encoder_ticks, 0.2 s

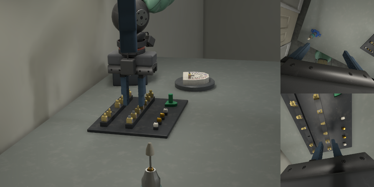R joints -54 132 34 102 110 -60 -35, 777 -391 64, 0 0 -100, -96 29 0, 28. L joints 108 33 -90 97 -74 97 -115, 773 72 318, 0 0 -100, 0 -100 0, 110. Torso joints 606. Base. Camera 762 699 437, 0 -95 -31, -100 1 -4
1437,3551,2439,3212,3295,1365,1645,28,3275,2425,1020,3156,1202,3154,742,110,606,0,0,2048

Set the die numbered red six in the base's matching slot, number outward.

1433,3553,2440,3210,3295,1367,1645,28,3275,2425,1020,3156,1202,3153,742,110,606,0,0,2048
